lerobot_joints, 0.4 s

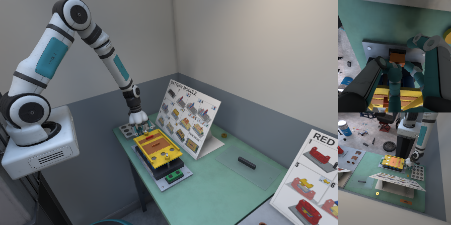R joints -22 39 121 -27 28 91, 459 101 49, 0 -23 -97, 70 -69 16, 22, tips 0 9 133, 47 -15 147, 16 22 147, 12 -16 93, -16 -7 149. Torso joints 801. Base. Camera 234 -721 656, 38 78 -49, 87 -48 -10
{"j1.pos": -21.5, "j2.pos": 38.6, "j3.pos": 120.9, "j4.pos": -26.7, "j5.pos": 28.2, "j6.pos": 91.3, "grip.pos": 14, "thumb_x.pos": 0.0, "thumb_y.pos": 9.2, "thumb_z.pos": 133.1, "index_x.pos": 46.7, "index_y.pos": -15.0, "index_z.pos": 146.6, "middle_x.pos": 15.9, "middle_y.pos": 21.9, "middle_z.pos": 147.4, "ring_x.pos": 12.3, "ring_y.pos": -16.5, "ring_z.pos": 93.1, "little_x.pos": -15.6, "little_y.pos": -6.6, "little_z.pos": 149.0, "t1.pos": 801.3, "forward.pos": 0.0, "left.pos": 0.0, "turn_left.pos": 0.0}

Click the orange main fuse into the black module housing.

{"j1.pos": -21.6, "j2.pos": 39.9, "j3.pos": 120.6, "j4.pos": -27.2, "j5.pos": 27.4, "j6.pos": 91.9, "grip.pos": 5, "thumb_x.pos": 0.0, "thumb_y.pos": 11.3, "thumb_z.pos": 131.3, "index_x.pos": 46.4, "index_y.pos": -14.8, "index_z.pos": 146.5, "middle_x.pos": 3.0, "middle_y.pos": 9.4, "middle_z.pos": 139.6, "ring_x.pos": 12.1, "ring_y.pos": -16.9, "ring_z.pos": 93.1, "little_x.pos": -2.4, "little_y.pos": 3.0, "little_z.pos": 141.0, "t1.pos": 801.3, "forward.pos": 0.0, "left.pos": 0.0, "turn_left.pos": 0.0}
